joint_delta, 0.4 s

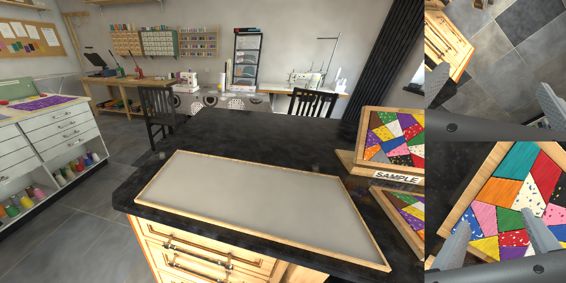R joints 96 116 -87 54 -97 95 107, 56 -763 73, 0 0 -100, -20 98 0, 65. L joints 15 141 33 99 -24 115 -145, 218 262 433, 0 0 -100, 0 100 0, 110. Torso joints 450. Base. Head -23 31. Camera 123 -36 412, 79 -34 -51, -39 -92 0

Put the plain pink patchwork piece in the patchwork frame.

R392626628733572571829545 L500499500501500500500500 B500500500
